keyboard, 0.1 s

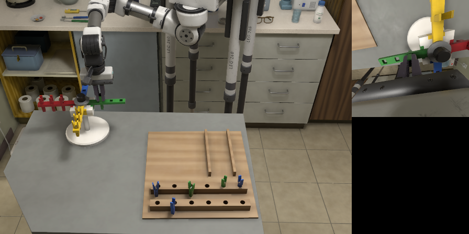R -281 856 1129, 1 100 1, -100 1 -7, 8. Base. Camera 1030, 0 64 76, 100 0 0

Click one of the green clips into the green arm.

> f1 z16
